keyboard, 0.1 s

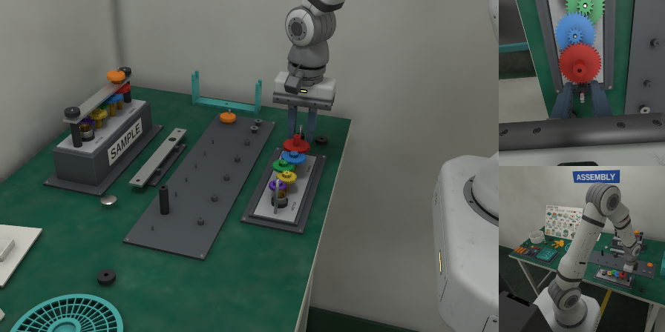R 117 511 913, 0 100 0, -96 0 28, 24. Base. Camera 568, 2 54 84, 100 -3 0

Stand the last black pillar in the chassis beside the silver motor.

> a2 r13 s1
